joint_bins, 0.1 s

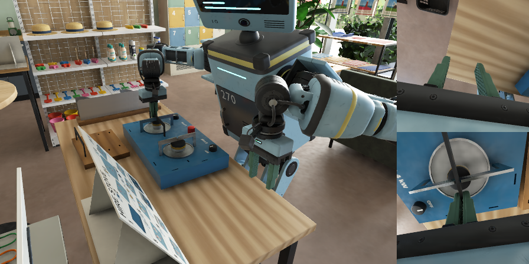R joints 105 67 -89 135 88 -93 -20, 336 -283 122, 0 -5 -100, 100 -3 0, 3. L joints 142 84 -110 125 101 -100 45, 341 403 216, 0 1 -100, 6 -100 -1, 46. Torso joints 476. Base. Camera 745 780 614, -46 -76 -46, -86 52 0

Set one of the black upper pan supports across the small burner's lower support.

127 131 129 127 130 131 124 0 128 128 128 128 128 128 128 106 128 128 128 128
